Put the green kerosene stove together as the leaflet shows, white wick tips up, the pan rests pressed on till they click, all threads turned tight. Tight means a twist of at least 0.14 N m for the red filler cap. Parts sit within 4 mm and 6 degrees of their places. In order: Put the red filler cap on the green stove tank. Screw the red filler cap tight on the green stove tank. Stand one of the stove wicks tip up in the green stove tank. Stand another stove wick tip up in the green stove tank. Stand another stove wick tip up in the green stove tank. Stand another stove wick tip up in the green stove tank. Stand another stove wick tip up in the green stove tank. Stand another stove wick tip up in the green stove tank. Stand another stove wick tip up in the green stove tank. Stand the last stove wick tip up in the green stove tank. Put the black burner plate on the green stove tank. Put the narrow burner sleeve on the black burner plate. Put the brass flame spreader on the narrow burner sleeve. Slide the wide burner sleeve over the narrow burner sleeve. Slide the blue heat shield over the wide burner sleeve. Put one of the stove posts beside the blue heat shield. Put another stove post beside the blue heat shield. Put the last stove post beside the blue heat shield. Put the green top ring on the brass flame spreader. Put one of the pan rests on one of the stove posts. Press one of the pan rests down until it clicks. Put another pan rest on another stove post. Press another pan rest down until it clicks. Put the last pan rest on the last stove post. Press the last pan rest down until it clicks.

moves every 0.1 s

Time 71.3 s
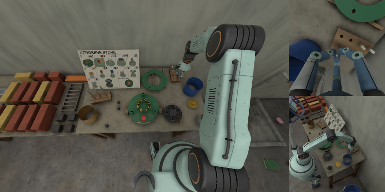C562 R570662386500600501509499600005t500490646i510505646m491505647e560545317 E500562

R476484474
R469486466
R466486462
R465487461
R465489462
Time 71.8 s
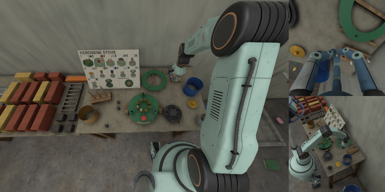C562 R556655370501600501509499600005t500490646i510505646m491505647e552529305 E500562

R465490462
R465490461
R464490460
R464491461
R465491461
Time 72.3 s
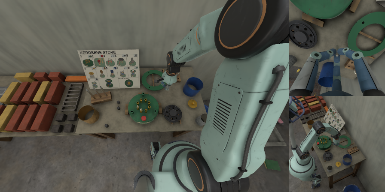C562 R537649349501600501509498600005t500490646i510505646m491505647e544518292 E500562

R465492462
R464492461
R465493461
R464494460
R464495461
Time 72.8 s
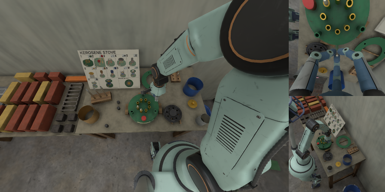C562 R515645325501600502509498600005t500490646i510505646m491505646e537511279 E500562

R466496463
R469498466
R477502475
R486504486
R494504494
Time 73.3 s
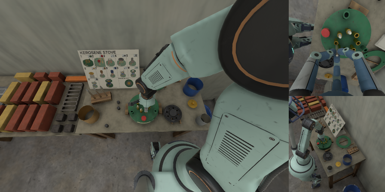C562 R501644310501600501509499600005t500490646i510505646m491505646e532509273 E500562

hold
R500500500
hold
hold
R500503500499500502500
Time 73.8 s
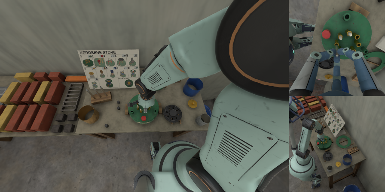C562 R501645309500600501509499600005t500490646i510505646m491505646e532509273 E500562

R501506500498500502500
R501508500499500501500
R500508500
hold
hold
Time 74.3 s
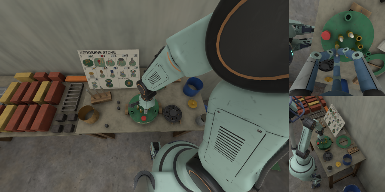C562 R501648309498600499509501600005t500490646i510505646m491505646e531510276 E500562

hold
R500508500
R500515500
R500518500
R500516501t500508496i490496495m510494494
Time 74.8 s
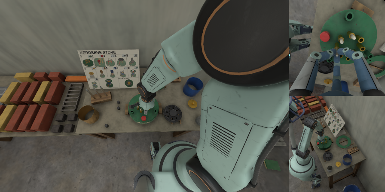C562 R501653309498600499509501600005t500490646i510505646m491505646e528513279 E500562

R500511500t500503498i497498498m503498498
Rt500499500i501500500m499501500
Rt500497500i503501500m497502500
R500501500t500495500i504502500m496502500
Rt500492500i506504500m493504500
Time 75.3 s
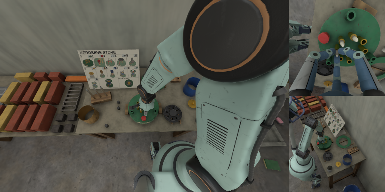C562 R501656309498600499509501600011t500487646i512506646m489507647e527514282 E500562

Rt500494500i504503500m495503500
Rt500497500
R500499500
R500493500
R501485501
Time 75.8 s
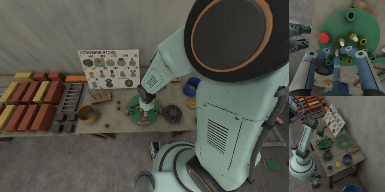C562 R501655309498600499509501600021t500481646i516509646m484510647e527514281 E500562

R505480506
R512478515
R522483527
R529490537
R533496542
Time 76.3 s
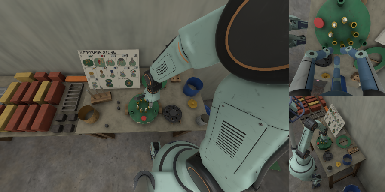C562 R510646320498600499509501600022t500481646i516509646m484510647e535510278 E500562

R534499542
R535501543
R535502543
R535504543501499499500
R534505542
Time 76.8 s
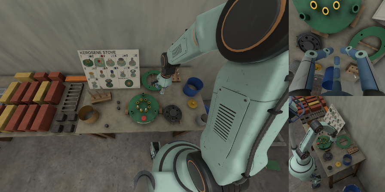C562 R529646343498600499509501600022t500481646i516509646m484510647e542516289 E500562

R534506542
R534506543
R534507543
R534508542501500499500
R534509542
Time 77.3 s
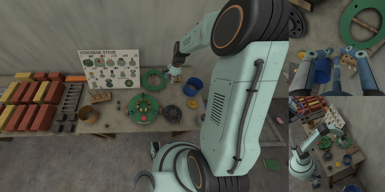C562 R545649364498600499508501600022t500481646i516509646m484510647e550527303 E500562

R533510542
R533511541
R533513541501500499500
R531515539
R527516534
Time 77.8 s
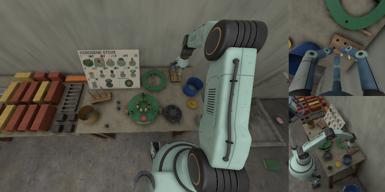C562 R565656389499600499509501600022t500481646i516509646m484510647e558545317 E500562

R519515524
R511513513
R504507505
hold
R499500500
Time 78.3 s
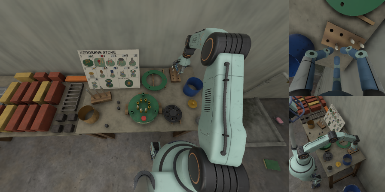C562 R571662396499600500509500600022t500481646i516509646m484510647e561554322 E500562

hold
R499501500
R500504500
R500508500
R500512500
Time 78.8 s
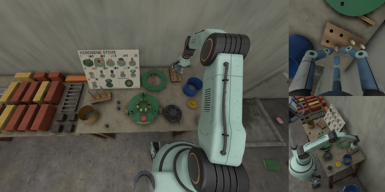C562 R571663396500600500509500600022t500481646i516509646m484510647e561555322 E500562

R500515500501500499500t500504500i496498500m504497500
R500513500
R500510500500500500500t500504500m504497500
Rt500504500i496498500m505498500
R500502500t500504500i496498500m505498500
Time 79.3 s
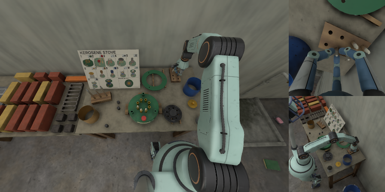C562 R571669396500600500509500600012t500486646i512507646m488507647e561558323 E500562

Rt500504500i496498500m505498500
Rt500504500i496497500m505497500
Rt500502499i497498498m504497497
R500500500t500506496i492495494m509494493
R500499500t500510494i487492491m514492490
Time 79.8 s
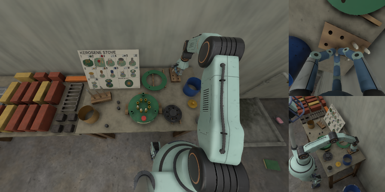C562 R571669396500600500509500600006t500489647i510505646m491505647e561558323 E500562

R500493500i487493492
R500486500m512493492
R498482498
R495482494
R487482484
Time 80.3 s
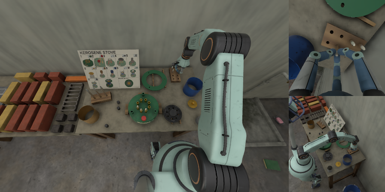C562 R570662395500600501508499600005t500489646i509505646m492505646e560553321 E500562

R479484473
R472485465
R469486461
R468487459
R467488459
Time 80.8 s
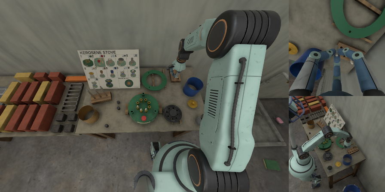C562 R555654376500600501508499600005t500489646i509505646m492505646e553534310 E500562

R467489460
R467490459
R468491459
R468491459
R467491459
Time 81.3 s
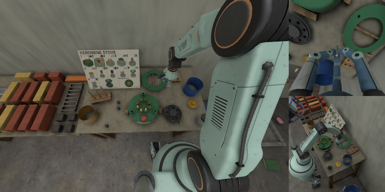C562 R538649354500600501508499600005t500489646i509505646m492505646e545521296 E500562

R467491459
R467492459t500510495i488493493m511492493
R467493460
R467494459
R467494459
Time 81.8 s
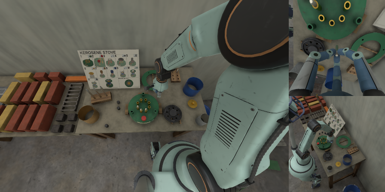C562 R519645332500600501508499600005t500489646i509505646m492505646e538512282 E500562

R469496460
R472499465
R479502475
R487504485
R494503494
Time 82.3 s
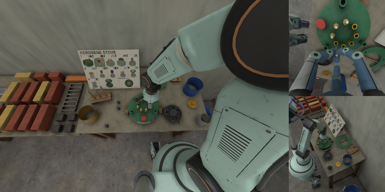C562 R507644316500600501508499600005t500489646i509505646m492505646e534509275 E500562

R499501499
hold
R500500500
R500501500499500500500
R501503500498500502500
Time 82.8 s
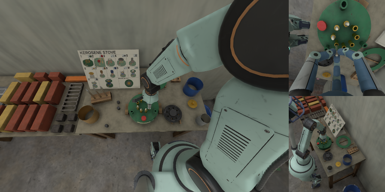C562 R506645315500600500508500600005t500489646i509505646m492505646e534509275 E500562

R502506500497500503500
R501508500
R500508500499500501500
R500505500
hold
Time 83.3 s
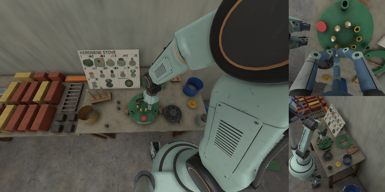C562 R507648315497600497508503600005t500489646i509505646m492505646e534511279 E500562

hold
hold
R500508500
R500515500
R500518500
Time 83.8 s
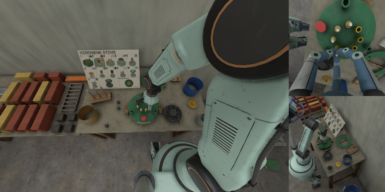C562 R507652315497600497508503600005t500489646i509505646m492505646e532513281 E500562

R500516500t500508496i491495495m508494495
R500510500t500503499i497498499m503498499
R500504500t500499500i501501500m499501500
R500501500t500497500i503502500m497502500
Rt500495500i504502500m496502500
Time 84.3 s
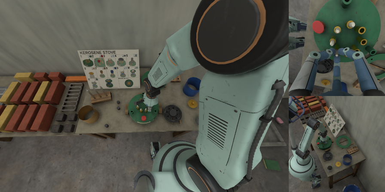C562 R507656315497600497508503600008t500488646i511506646m490506646e530515285 E500562

Rt500493500i506503500m493504500
Rt500495500i504502500m495503500
R500499500t500498500
R500493500
R500485501
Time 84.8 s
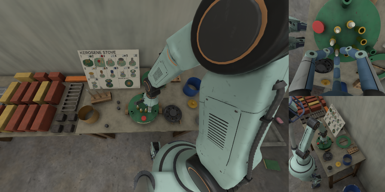C562 R507656315497600497508503600020t500481646i515509646m484509646e531515284 E500562

R505477507
R511474515
R520479527
R527487538500500499500
R531495544
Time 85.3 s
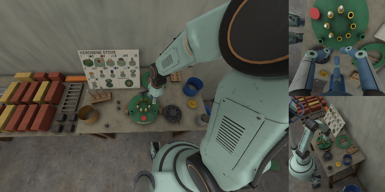C562 R515644326497600497508503600021t500482646i516509646m484509646e538511281 E500562

R531500545501500499500
R531502544
R531504543501500499500
R531506544
R531507544501500499500
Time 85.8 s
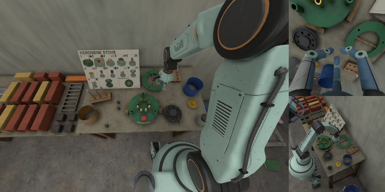C562 R532645351498600498508503600021t500482646i516509646m484509646e543519293 E500562

R531507543
R532508544501500499500
R531509544
R531510544501500499500
R530511543
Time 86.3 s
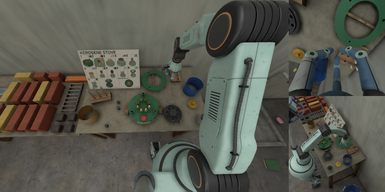C562 R547649372498600498508502600021t500482646i516509646m484509646e550532308 E500562

R530512543
R530513543502500499500
R530514542
R529515540
R525515536501500499500
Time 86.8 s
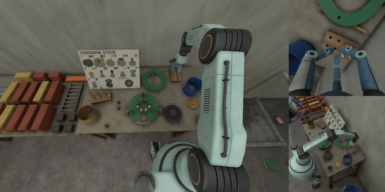C562 R564656395499600499508501600021t500482646i516509646m484509646e558553321 E500562

R518514527
R510511516
R504505506
hold
R500500500
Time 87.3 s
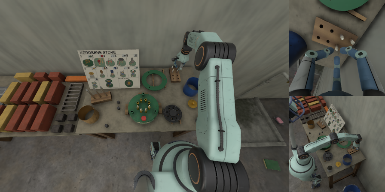C562 R571662405500600499509501600021t500482646i516509646m484509646e561564326 E500562

hold
hold
R501503501
R501507501
R501513500
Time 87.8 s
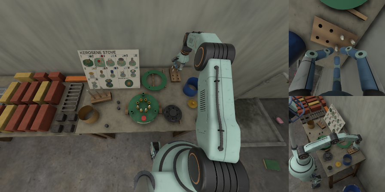C562 R571663405500600499509500600021t500482646i516509646m484509646e561566326 E500562

R501516500501500500500t500504500i497498500m504498500
R500514500
R500509500t500504500m504498500
R500505500t500504500i497498500m504497500
Rt500504500i497498500m504498500
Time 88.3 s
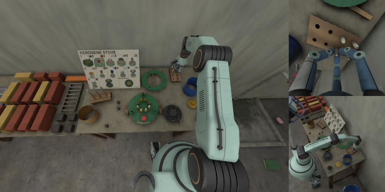C562 R571669405500600500509500600012t500487646i513507646m488507646e561568327 E500562

Rt500504500i497498500m504497500
Rt500504500i496498500m504497500
Rt500502499i498499499m503498498
Rt500505497i493496496m508496495
R500499500t500509494i488493492m513493491
R500493500t500510495i487493492
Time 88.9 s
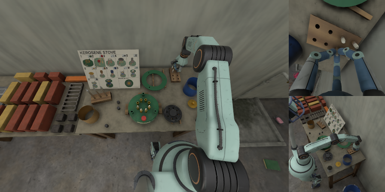C562 R571669405500600500509500600005t500490646i510505646m491505646e561568327 E500562

R499485500t500509495m512493492
R497481498
R494481494
R484483483
R473484473
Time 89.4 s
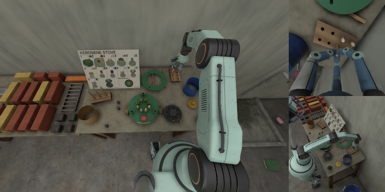C562 R568661401500600501509499600005t500490646i510505646m491505646e559558323 E500562

R465485466
R462486463
R461487462
R460488461
R461490462
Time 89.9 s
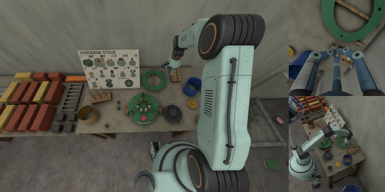C562 R547653382500600501508499600005t500490646i510505646m491505646e549537312 E500562

R461490462
R461490461
R461490461
R460491462
R460492462
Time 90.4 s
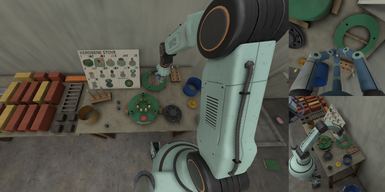C562 R528648363500600501508499600005t500490646i510505646m491505646e540524299 E500562

R460492461
R461493462
R461494461
R461495462
R461496463
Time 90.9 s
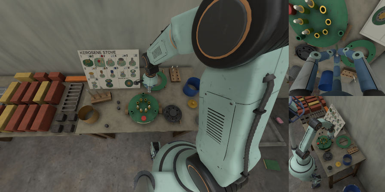C562 R505644340500600501508499600005t500490646i510505646m491505646e531517287 E500562

R465498466
R475501475
R485504485
R493503494
R498501499
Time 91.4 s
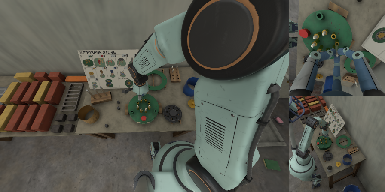C562 R493645328500600501508499600005t500490646i510505646m491505646e527515283 E500562

hold
hold
R501504500500500502500
R502508500
R501509500500500502500
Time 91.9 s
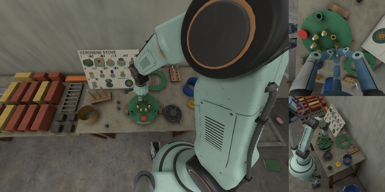C562 R493646329498600501509499600005t500490646i510505646m491505646e527516284 E500562

R500508500
R500505500
hold
hold
hold
R500507500
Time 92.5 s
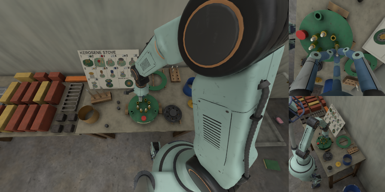C562 R493649329497600501508500600005t500490646i510505646m491505646e526517285 E500562

R500515500
R500518500
R500516500t500507496i490495494m509495495
R500511500t500502499i497498498m503498498
Rt500499500i501501500m499501500
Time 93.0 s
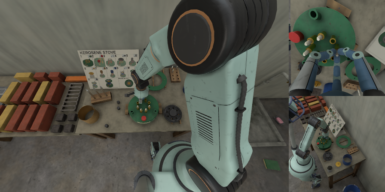C562 R493656328497600501508500600005t500490646i510505646m491505646e524520289 E500562

Rt500497500i503502500m497502500
Rt500495500i504503500m496502500
Rt500493500i505503500m494503500
Rt500495501i503502501
R500500500m497502501
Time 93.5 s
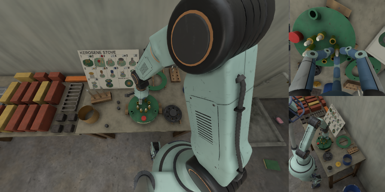C562 R493656328497600501508500600019t500483646i515508646m485508646e523521290 E500562

R500499500
R500493500
R501485501500501500500
R506479507500502500500
R514479515500502500500
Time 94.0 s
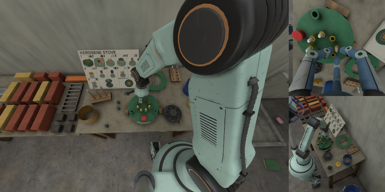C562 R494651330497600501510499600020t500482647i516509647m484509647e526518287 E500562

R524484527500503499500
R533491537500505499500
R536498541499506500500
R538502542499506500500
R537504541500505499500
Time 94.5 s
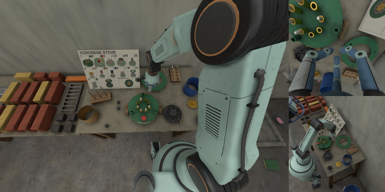C562 R511647348497600500519501598020t500482647i516509647m484509647e534520293 E500562

R536505541501505499500
R536506541501505499500
R537506542500505499500
R537508541500505499500
R536509540501505499500
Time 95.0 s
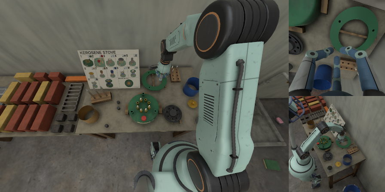C562 R531650371498600499528501596020t500482647i516509647m484509647e542530306 E500562

R536510541501505499500
R535510540500505499500
R535511540500506499500
R536512541501506499500
R535514539501505500500
